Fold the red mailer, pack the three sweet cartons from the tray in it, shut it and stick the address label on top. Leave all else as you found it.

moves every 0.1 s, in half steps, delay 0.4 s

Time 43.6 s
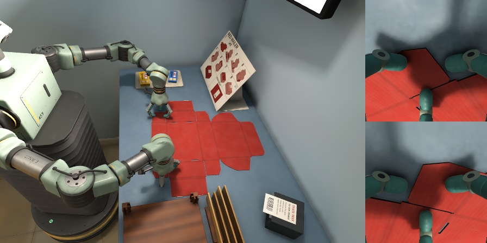C547 R496717375500599512502488599051t500467633i529517634m471516634e440650325 L486717463500599489502511599051t500533634i529483635m471483635e437658520

R496484505510498501500 L499484494491500501500t500499502
R495482503512500500500t500502501 L498482497488500500500
R484482505514500501500t500504499 L491482501487500501500t500496499
R472486508514500501500t500505498 L482484504484502500500t500495498
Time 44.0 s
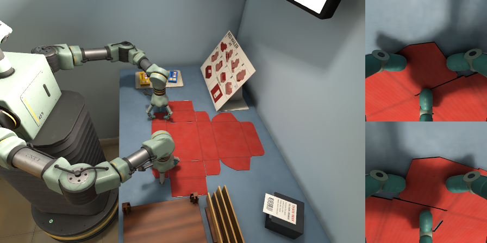C547 R496717378501599512502488599053t500464635i529517635m471516634e441650327 L486717460500599489502511599053t500536635i529483635m471483635e438658518

R454490514512500500500t500506497 L470488512t500494498
R442494516 L460494515493502500500t500493497
R433496520503502501500t500507497 L456496515497502499500t500493497
R431496521t500507497 L454496516t500492497
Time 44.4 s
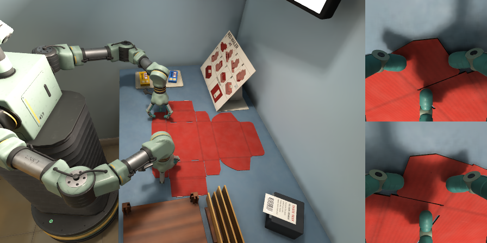C547 R496715378500598518501482598054t500462637i529517635m471516634e439650325 L486715459499599483501517599054t500538638i529483635m471483635e437659520

R429496522 L454496516t500492496
R430496524502502499500t500508497 L454496516498504501500
R430498524t500508497 L453496515t500492496
R430498524t500509497 L454496514
